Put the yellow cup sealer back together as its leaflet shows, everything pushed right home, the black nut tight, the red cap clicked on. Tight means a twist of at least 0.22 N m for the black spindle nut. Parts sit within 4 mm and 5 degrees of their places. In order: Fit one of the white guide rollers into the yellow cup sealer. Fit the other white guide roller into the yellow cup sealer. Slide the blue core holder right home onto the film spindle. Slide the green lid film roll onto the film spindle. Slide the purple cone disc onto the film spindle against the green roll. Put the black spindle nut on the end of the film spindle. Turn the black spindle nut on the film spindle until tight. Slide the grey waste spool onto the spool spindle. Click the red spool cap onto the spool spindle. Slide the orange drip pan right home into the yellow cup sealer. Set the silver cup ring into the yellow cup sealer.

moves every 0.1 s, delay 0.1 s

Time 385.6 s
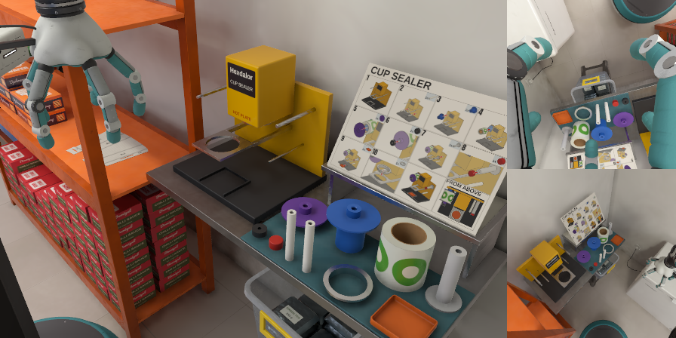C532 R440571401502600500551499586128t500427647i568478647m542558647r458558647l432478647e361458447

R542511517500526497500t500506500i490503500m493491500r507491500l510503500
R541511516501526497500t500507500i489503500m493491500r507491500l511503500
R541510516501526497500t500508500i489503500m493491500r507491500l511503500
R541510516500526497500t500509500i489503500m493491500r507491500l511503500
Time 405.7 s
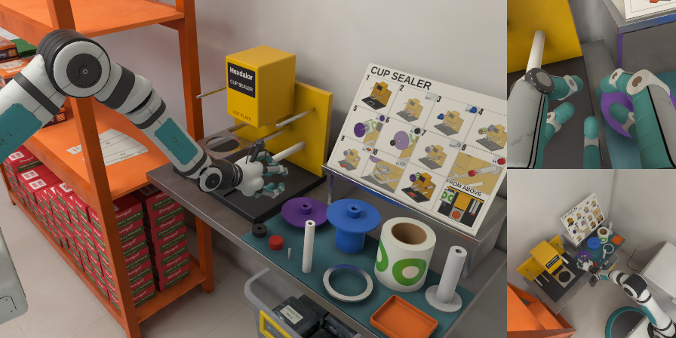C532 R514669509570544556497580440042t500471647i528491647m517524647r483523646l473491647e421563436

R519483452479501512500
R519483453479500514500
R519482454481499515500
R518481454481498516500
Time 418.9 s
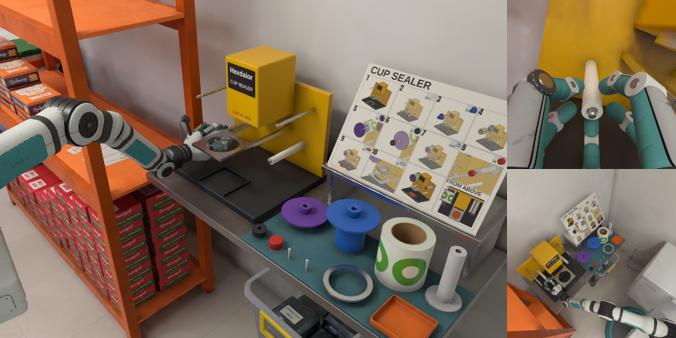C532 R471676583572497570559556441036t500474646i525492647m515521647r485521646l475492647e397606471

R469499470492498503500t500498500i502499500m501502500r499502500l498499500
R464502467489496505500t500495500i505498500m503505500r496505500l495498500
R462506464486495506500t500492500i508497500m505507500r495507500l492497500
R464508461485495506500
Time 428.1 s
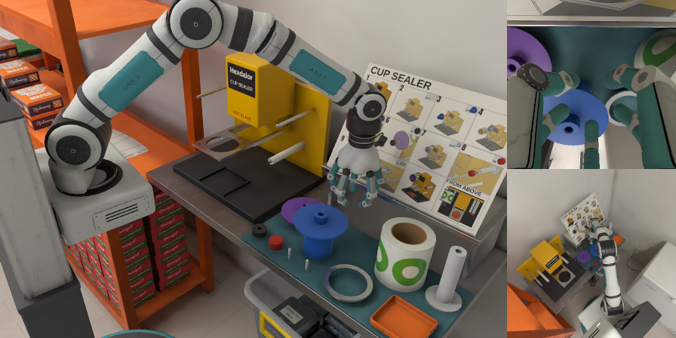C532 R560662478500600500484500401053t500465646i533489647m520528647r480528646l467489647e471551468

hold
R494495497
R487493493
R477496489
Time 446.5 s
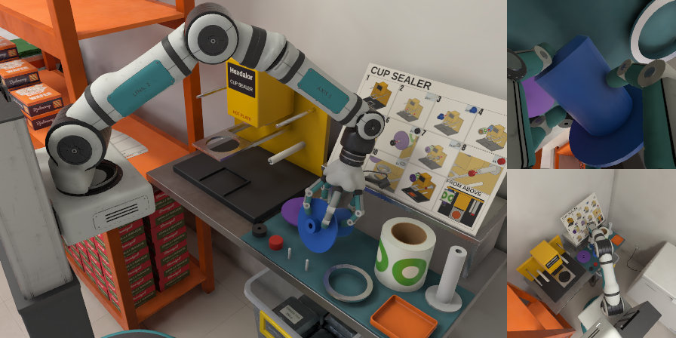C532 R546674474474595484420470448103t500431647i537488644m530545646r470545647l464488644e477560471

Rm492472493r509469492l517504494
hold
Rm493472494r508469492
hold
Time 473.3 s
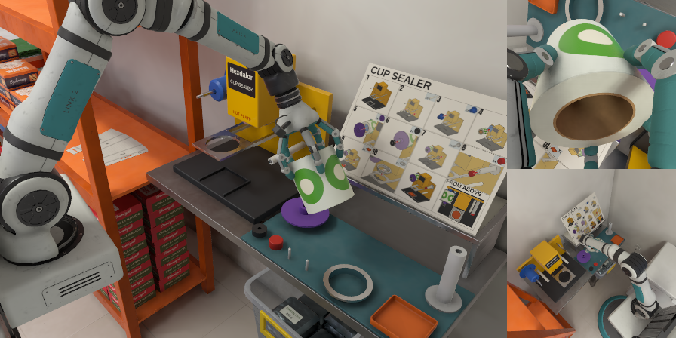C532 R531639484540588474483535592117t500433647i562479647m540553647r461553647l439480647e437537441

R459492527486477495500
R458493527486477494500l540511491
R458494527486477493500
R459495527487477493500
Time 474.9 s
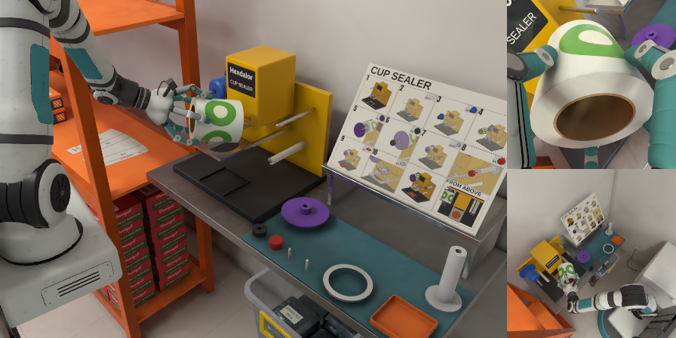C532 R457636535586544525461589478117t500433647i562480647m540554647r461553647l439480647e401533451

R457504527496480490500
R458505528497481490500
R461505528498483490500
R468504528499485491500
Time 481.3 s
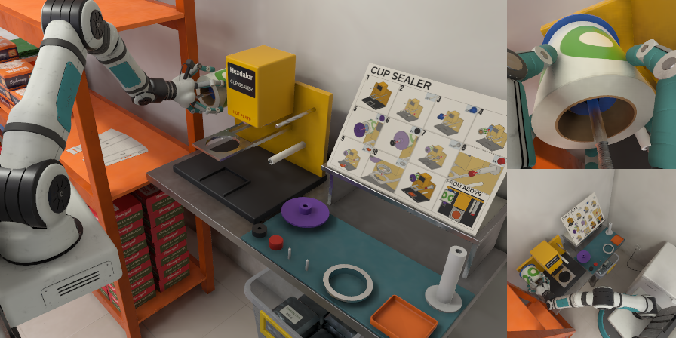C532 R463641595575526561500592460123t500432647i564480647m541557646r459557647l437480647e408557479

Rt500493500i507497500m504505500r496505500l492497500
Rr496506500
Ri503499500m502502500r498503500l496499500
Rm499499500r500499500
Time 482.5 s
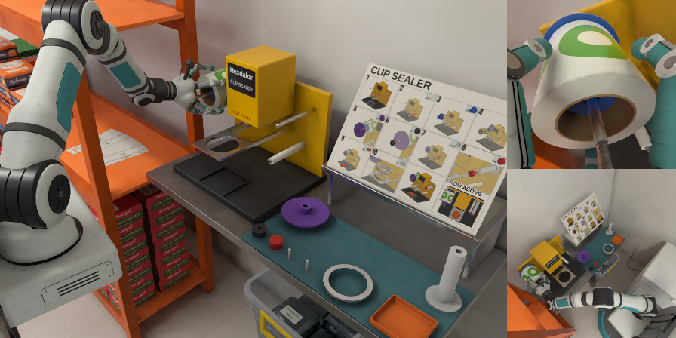C532 R463641594575526561500592460133t500426647i570477647m544560646r456560647l430477647e408557479

R477498476500501501500t500504500i495502500m496495500r503496500l504501500
R476496472500502503500t500508500i492503500m495493500r505494500l507502500
R483491463499504506500t500510500i490503500m494491500r506492500l510503500
R493484455498506510500t500508500i489503500m493491500r506491500l510503500
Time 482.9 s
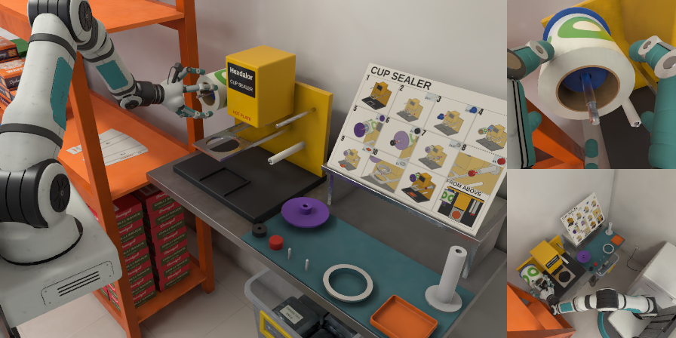C532 R454640585575528560498592460124t500430647i566479647m541556646r459557647l433478647e403551474

R506480452497507512500t500506500i489503500m493491500r506491500l510503500
R517479453497507512500t500504500i489504500m493491500r507491500l510503500
R524480456497508512500t500505500i489504500m493491500r507491500l511503500
R528481458497508513500t500506500i489504500m493490500r507490500l511504500
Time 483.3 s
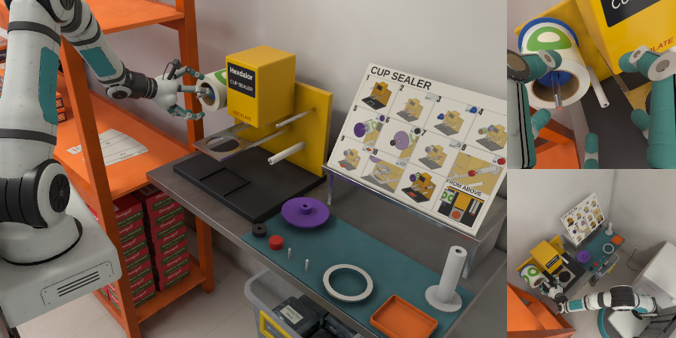C532 R456634565574542552480589458101t500439647i553482647m533546646r466547647l445482647e404537458

R532483460497508513500t500508500i489504500m493490500r507490500l511504500
R535484461496508513500t500509500i488504500m493490500r507490500l511504500
R537487462496508513500t500510500i489503500m494491500r507490500l511504500
R539489464497508513500t500511500i495501500m497496500r503495500l506502500
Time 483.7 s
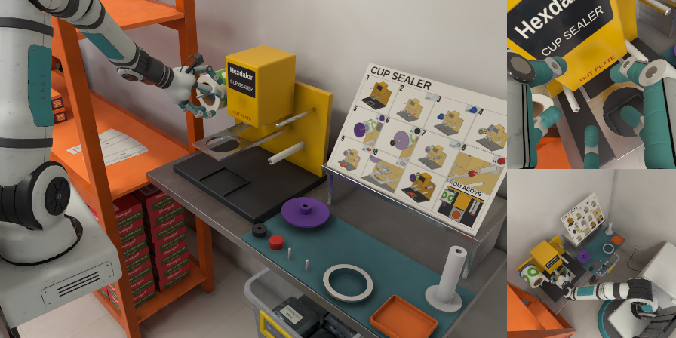C532 R469627547570558541458580458076t500448647i540487647m525534646r474535647l457486647e407529442

R541493466497508513500t500511500i496501500m498497500r503496500l506502500
R542496467497508513500t500505500m499499500r501498499l502501499
R542499468497509513500t500507498i488504496m492490496r508489496l513504496
R543503469497509514500t500502500i499500500m499499500r501499500l502500500
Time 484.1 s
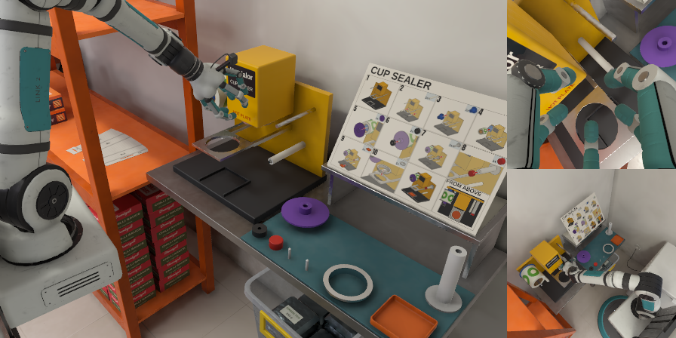C532 R487625532561573530438568460059t500460647i534489647m521529646r479529647l465489647e412526434

R543509470497508514500t500502500i501500500
R543513472497508513500t500509498i492503497m495493497r505493497l509503497
R542518474496508513500t500502501i503499501m502502501r498502501l498499501
R541523476496508513500t500500501r498503501l497499501
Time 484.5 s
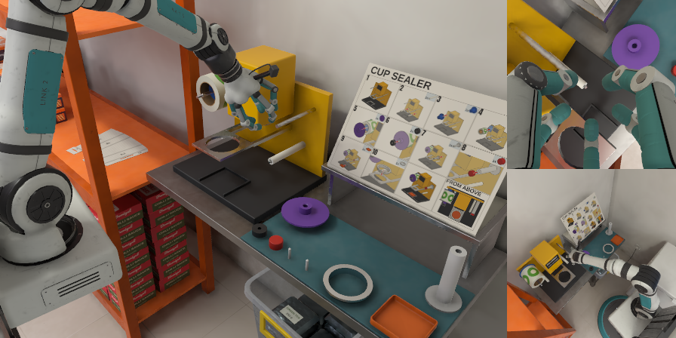C532 R506629519548586520421552467049t500465646i529490645m518526645r481525646l470490646e420529435

R538529479497508513500t500497501l493498502
R535533481498508513500
R531538484498508512500
R526542487497507512500
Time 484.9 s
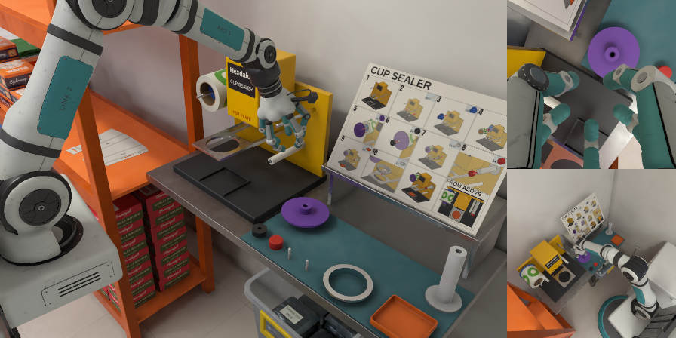C532 R523642510530595510409532475053t500465647i533489647m520528647r480528647l467489647e436537442

R521546490497507512500
R517548492498507511500
R512548494498507510500
R507545496498506510500
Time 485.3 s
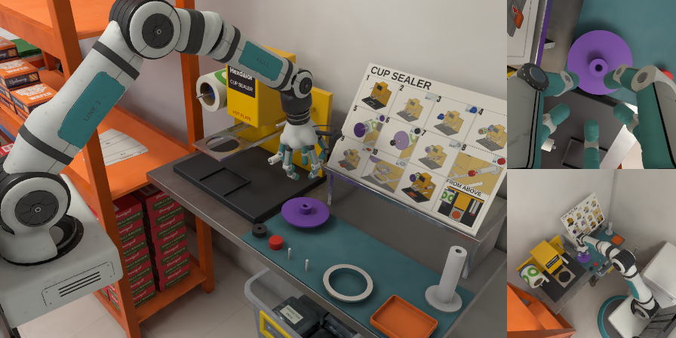C532 R532662506513599504402513485054t500465646i533489647m521528647r480528647l467489647e453552449

R503536497498505508500
R501526498499503505500
R500513498500502502500
hold
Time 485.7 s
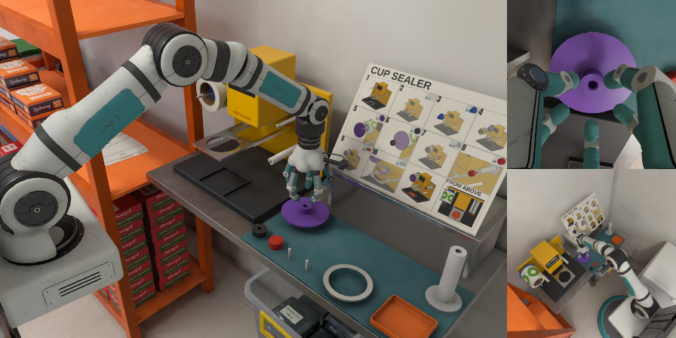C532 R534679505501600500400501492054t500465646i533489647m521528647r480528647l467489647e462565453

R500499499500500500500
hold
hold
hold
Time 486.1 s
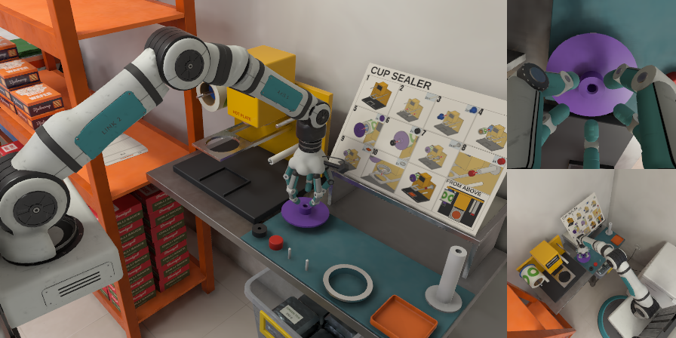C532 R534680505500600500400500493054t500465646i533489647m521528647r480528647l467489647e462566454

hold
hold
R500508499
R500517499
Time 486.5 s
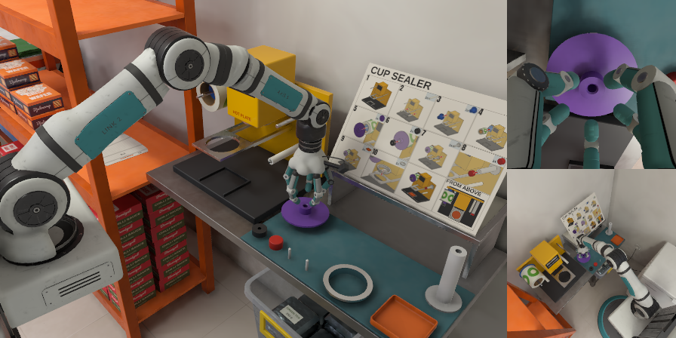C532 R534680505500600500400500493054t500465646i533489647m521528647r480528647l467489647e462566454

R500521499
R501519499
R500511498
hold
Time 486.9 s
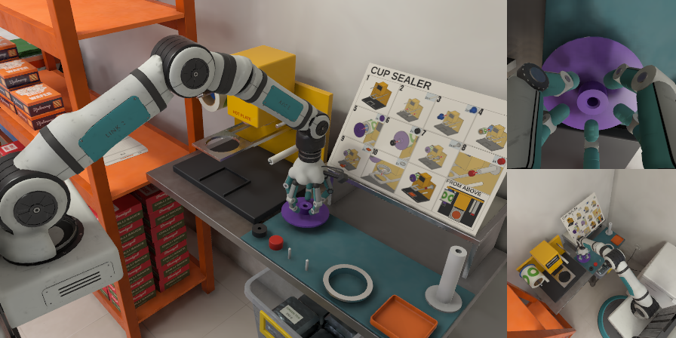C532 R535689505500600500400500493054t500465646i533489647m521528647r480528647l467489647e465571455

hold
Rt500501500i498501500m499499500r501498500l502501500
Rt500505500i495502500m497496500r503496500l506502500
Rt500508500i492503500m495493500r505493500l509503500
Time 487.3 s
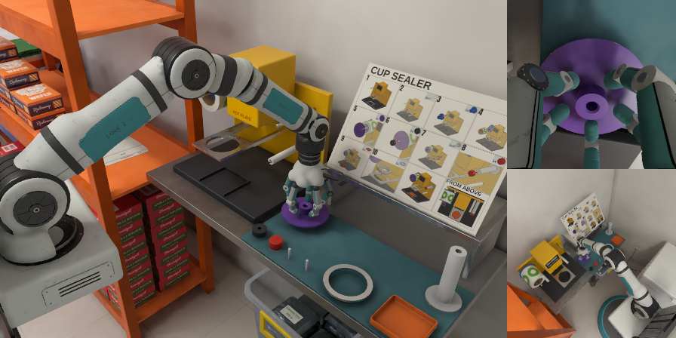C532 R535690505500600500400500493053t500465646i533489647m520528647r480528647l467489647e465571455

R500499499t500510500i490503500m493491500r507491500l510503500
Rt500511500i489503500m493490500r507491500l511503500
Rt500505500i494502500m497496500r504495500l506502500
Rt500501500i498501499r501498499l502501499
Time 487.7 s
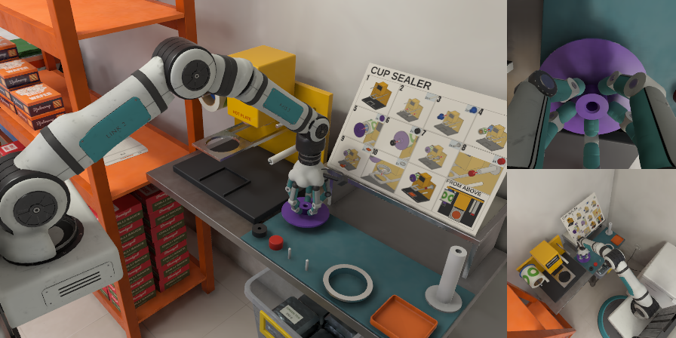C532 R535690505500600500400500493033t500476647i523492647m515520647r486520647l477492647e465571455

Rt500507496i489504494m493490494r507490494l511504494
Rt500514492i480507488m487482488r513483488l521507488
Rt500518489i474509483m483477483r517478483l527509483
Rt500517490i475508484m484478484r516478484
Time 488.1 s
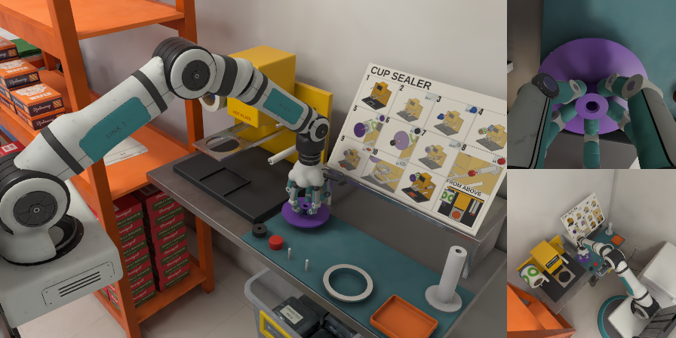C532 R535690505500600500400500493030t500477646i522493647m514519647r486519647l478493647e465571455

Rt500516491l525508484
R500497499
R500491499i476509485
R500484499
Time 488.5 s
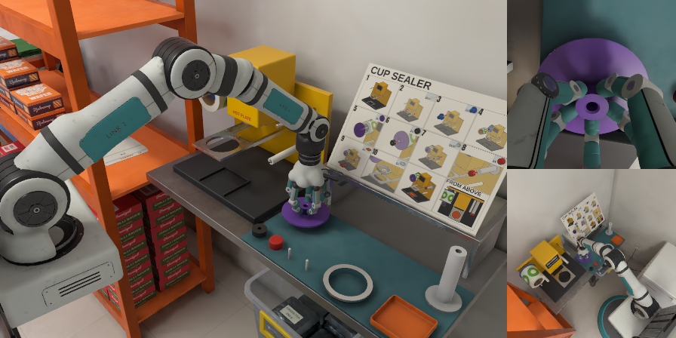C532 R535690505500600500400500493029t500478646i521493646m514519647r487519647l479493647e465571455

R499482499
R499483499
R500489499
hold
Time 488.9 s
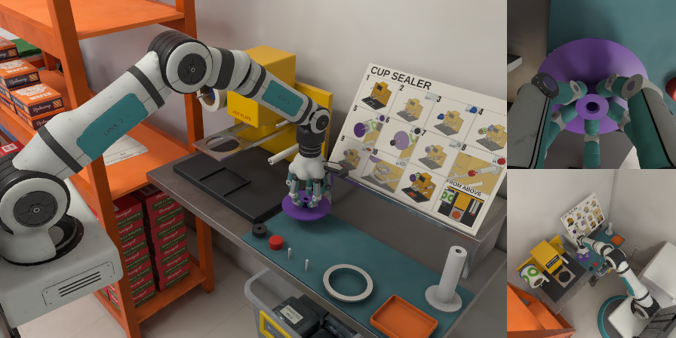C532 R535683505500600500400500493029t500478646i521493646m514519647r487519647l479493647e463568454

R500498499
hold
hold
hold
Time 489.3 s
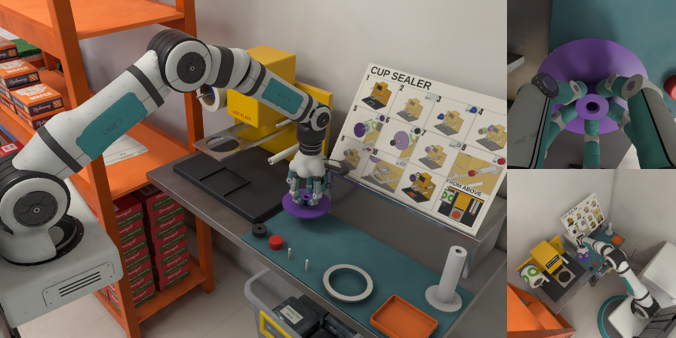C532 R535682505500600500400500493029t500478646i521493646m514519647r487519647l479493647e463567454

hold
hold
hold
R493489495503501499500
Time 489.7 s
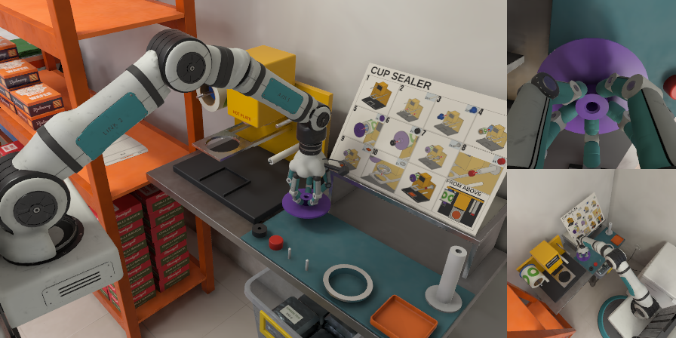C532 R535682505500600500400500493029t500478646i521493646m514519647r487519647l479493647e463567454

R486478493505503498500
R477467494508504496500
R470463498510504495500i476510486m484478484r514478485
R465461503512503494500
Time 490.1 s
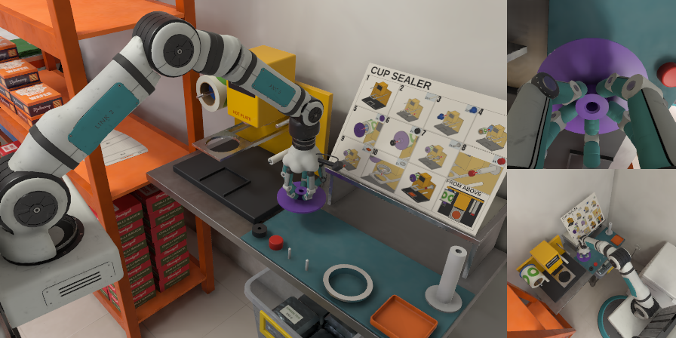C532 R529674504504600507400504497029t500478646i521493646m514519647r487519647l479493647e457556449

R462463508513502493500
R460466513513502492500
R459469516513502491500
R458472519513501490500
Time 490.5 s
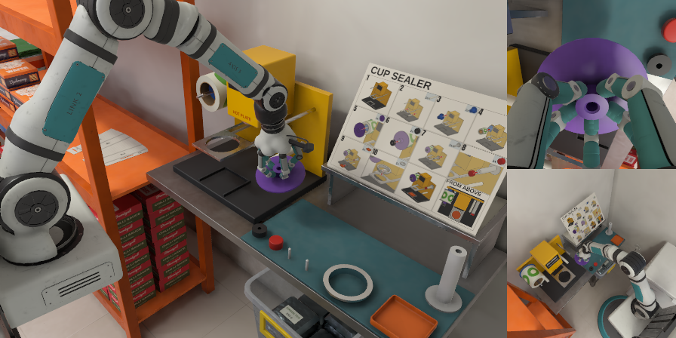C532 R513658508515595526401515502029t500478646i521493646m513519647r487518647l479493647e439538440

R457474520513500490500
R457477522513500490500
R458479524513500489500
R458482526513499489500
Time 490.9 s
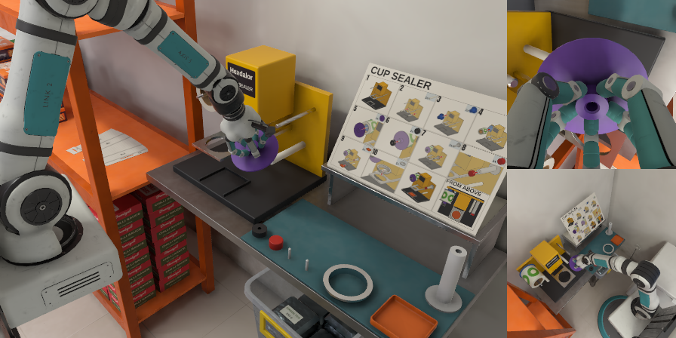C532 R495647518530585543405530508029t500478646i521493646m513519647r486518647l479493647e422528433

R457484528514498489500
R456486529513498488500m485477484r515478484
R456488531512499488500
R457492532512499488500
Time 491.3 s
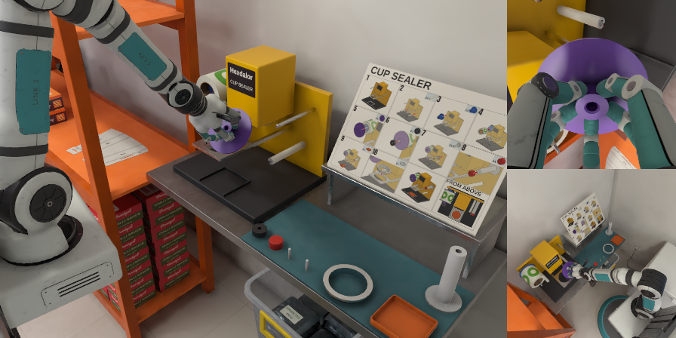C532 R476640530543568559411544514029t500478646i521493646m513519647r487518647l479493647e413526430

R458494533512498487500
R459497534512499486500
R460500535512500486500
R462503537512501485500
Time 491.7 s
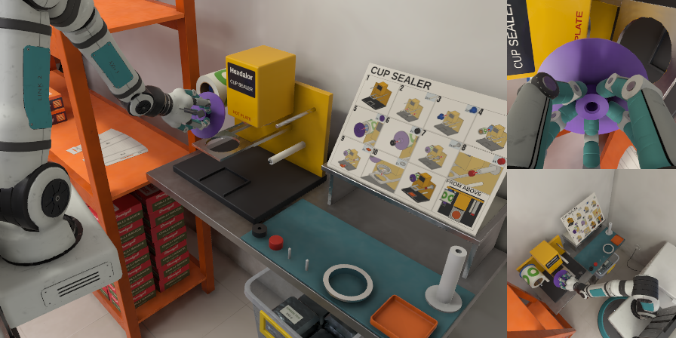C532 R458637546554547570422558522029t500478646i521493646m513519647r487518647l479493647e408528440

R465505538512502484500
R470508538513503484500
R477509536514505484500
R490508528511506487500
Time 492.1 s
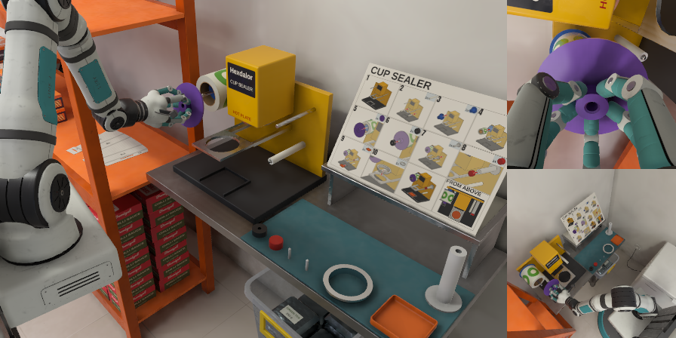C532 R443639563564520574438570536029t500478646i521493646m513519647r487518646l479493647e401540463

R501504519508505492500
R505500509505502496500
hold
hold
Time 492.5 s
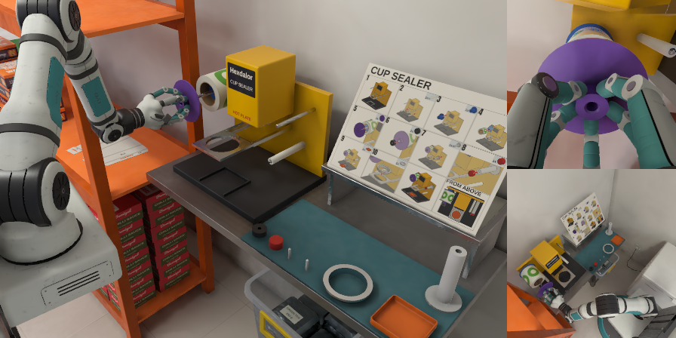C532 R441641573571501570450572548029t500478646i521493646m513519647r487518646l479493647e398553476

hold
hold
hold
hold
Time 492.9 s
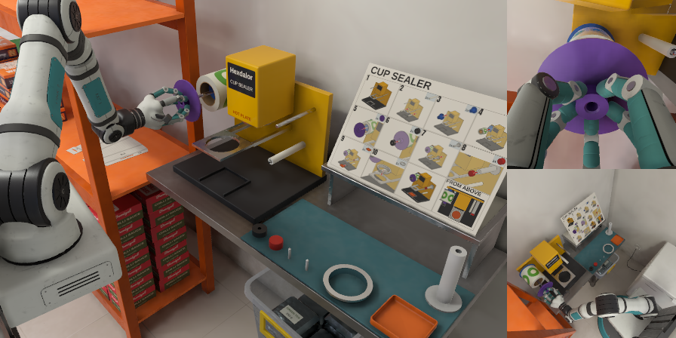C532 R441641573571501571450572548029t500478646i521493646m513519647r487518646l479493647e398553476

hold
hold
Rt500515492i476510485m485476483r516479484
hold
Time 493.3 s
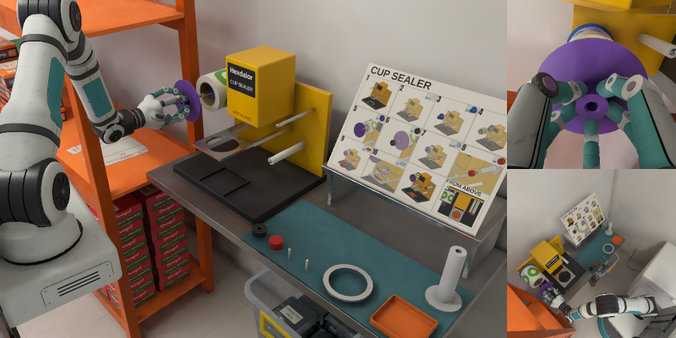C532 R441641573571501571450572548029t500478646i521493646m513519647r487518646l479493647e398553476

R502498501
R506498505501501499500
R509499508
R509498508
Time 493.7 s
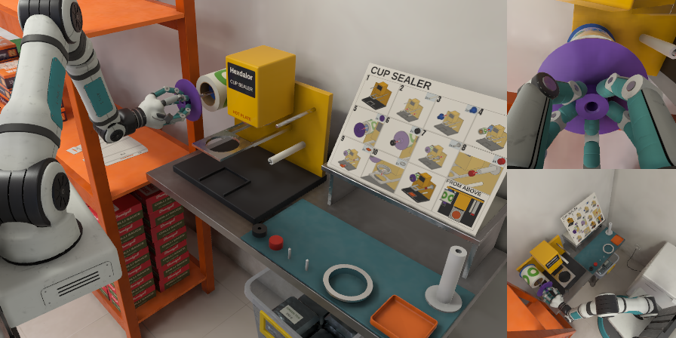C532 R443641574571501570451572549029t500478646i522493646m514519647r487518646l479493646e399554477

R507498504
R503498501
hold
hold
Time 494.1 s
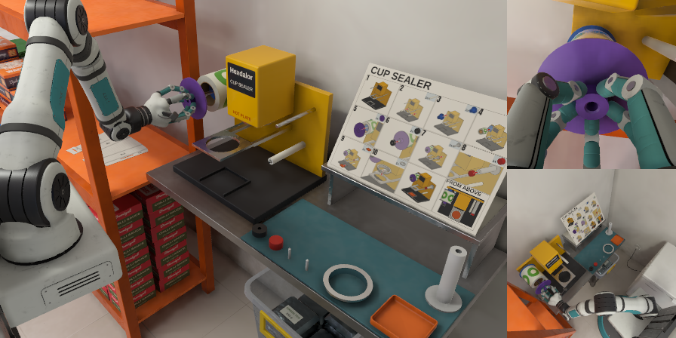C532 R446641577571500570451572549029t500478646i522493646m514519647r487519646l479493646e401555478

hold
hold
hold
R514498512
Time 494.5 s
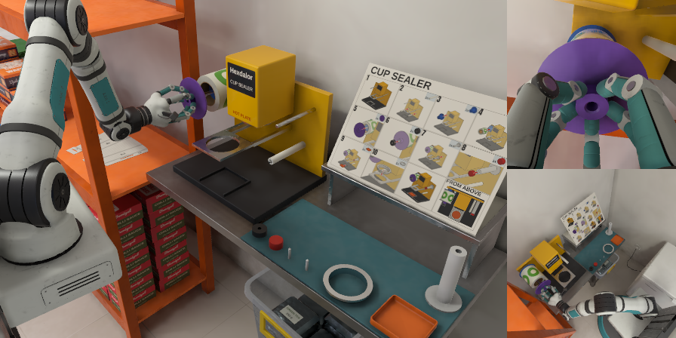C532 R446641577571500570451572549029t500478646i522493646m514519647r487519646l479493646e401555478

R526498524
R524499521
R515499513r514478485l525507485
R509498507
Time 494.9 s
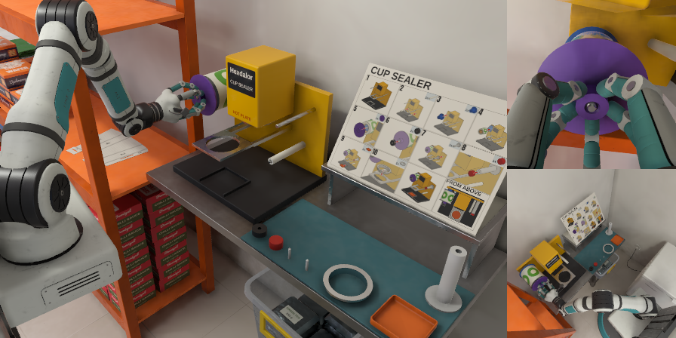C532 R453641585572500570451572549029t500478646i522493646m514519647r487519646l479493646e405558480

R506498504
R503498502
hold
hold
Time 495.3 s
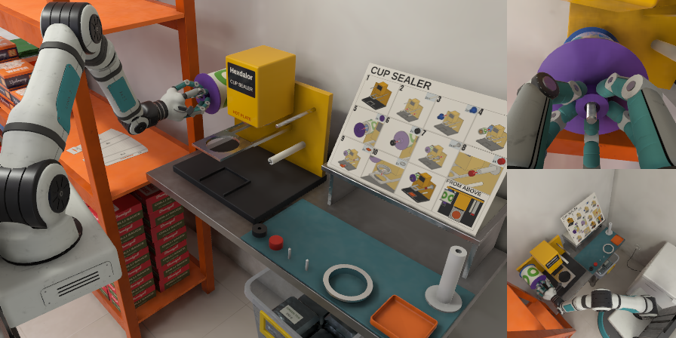C532 R456641587571500570451572549029t500478646i522493646m514519646r487518646l479493646e406560481

hold
hold
R502498500t500512494i482509489m488482488r511483489l519506489
R501498500t500504498i493503497m496494497r504494497l507502497
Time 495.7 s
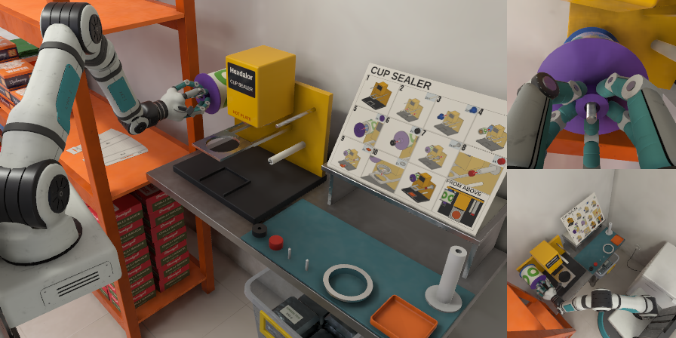C532 R456641587571500570451572549029t500478646i522493646m514519646r487518646l479493646e406560481

R501498500t500499500i500500501m501500500r500500501l500500501
Ri501500500r500501500l499500500
Rt500499500m500500499
Ri500500499m500500499r499500499l499500499
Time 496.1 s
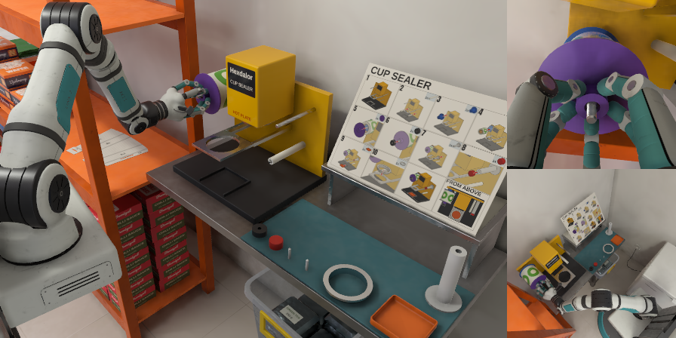C532 R456641587571500570451572549033t500476646i523492648m515520647r486520647l477493647e406560481

Rt500497499i502499499m501502499r498502499l498499499
Rt500493500i507498499m504505500r495506499l492497499
Rt500491500i509497499m505507500r494507500l492497500
Rt500494501i506498500m503505500r496505500
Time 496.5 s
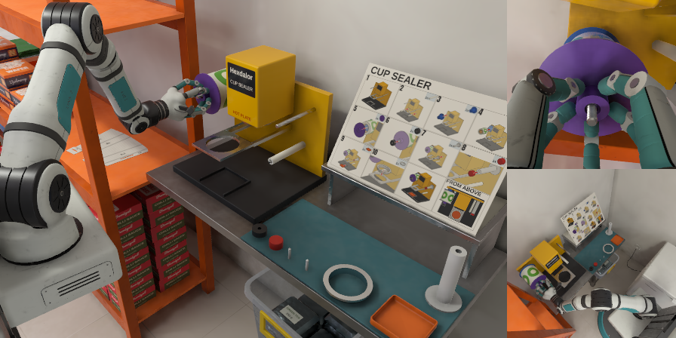C532 R456641587571500570451572549039t500473646i526492646m516522646r484522646l475492646e406560481

hold
hold
R492499491
R484499482499499501500t500498500i502499500m501502500r499502500l498499500
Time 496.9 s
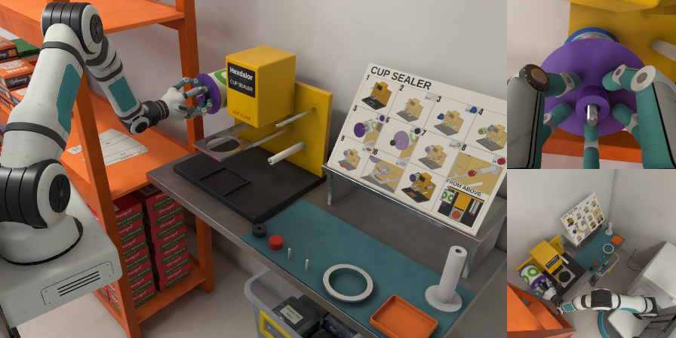C532 R456641587571500570451572549050t500467646i532490646m519527646r480527646l469490646e406560481

R480498472496496503500t500496500i504499500m502503500r498503500l496499500
R482498463492493505500
R491499456489492508500
R500501451487493510500
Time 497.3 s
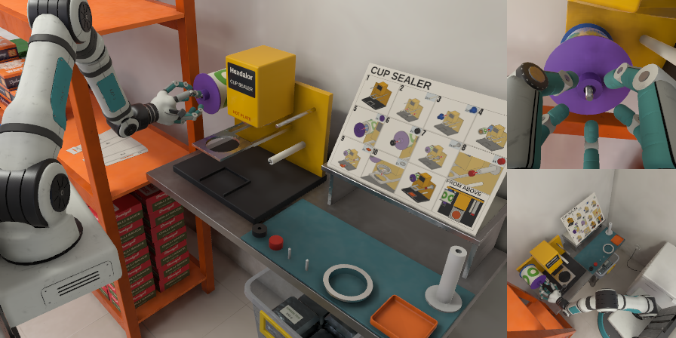C532 R448641576567508574446573541056t500464646i535489646m521529646r479529646l466489646e404551474

R506503449487494511500
R510504450487495512500
R515506452488497512500
R518507453489499512500
